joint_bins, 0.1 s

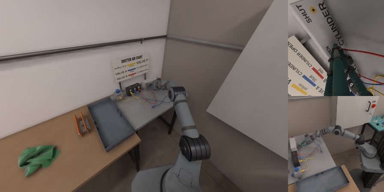R joints 43 -39 63 55 72 25 -25, 906 -47 58, 80 31 -51, -34 -46 -82, 16. Torso joints 671. Head -10 40. Camera 25 154 656, 76 -13 -64, -17 -99 0

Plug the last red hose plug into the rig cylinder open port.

128 128 128 128 128 128 128 1 128 128 128
